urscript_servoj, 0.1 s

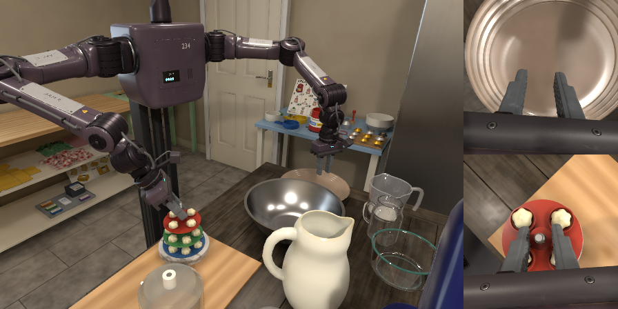R joints 84 78 -108 114 -40 4 -118, 454 -240 136, 26 46 -85, 87 -50 0, 24. L joints 89 43 -114 70 -66 7 -81, 557 326 89, 0 0 -100, -34 -94 0, 30. Torso joints 909. Base. Camera 1023 -602 618, -65 63 -43, 70 72 0
servoj([1.4740, 1.3568, -1.8900, 1.9847, -0.6950, 0.0740, -2.0514]) # right
rq_move(200) # right
servoj([1.5461, 0.7452, -1.9881, 1.2237, -1.1486, 0.1246, -1.4114]) # left
rq_move(187) # left
set_torso([0.909])
set_base([0.000, 0.000, 0.0000])

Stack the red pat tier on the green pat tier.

servoj([1.4485, 1.3447, -1.8990, 1.9682, -0.6650, 0.0654, -2.0603]) # right
rq_move(213) # right
set_base([0.000, 0.000, -0.0001])
